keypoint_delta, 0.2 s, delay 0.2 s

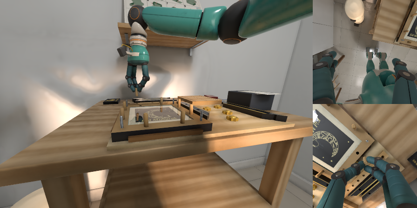R -73 30 415, -5 100 1, -83 -5 55, 0, tips 0 -8 145, 12 12 147, -12 5 145. L -278 -144 85, 0 100 0, 93 0 37, 126, tips 0 75 145, 12 -74 147, -12 -74 147. Base. Camera 926, 0 22 97, 100 0 0

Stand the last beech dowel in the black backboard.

R515522484499501497499501497t500505498i500492497m500500500 L500500500499501501499500500 B500500500
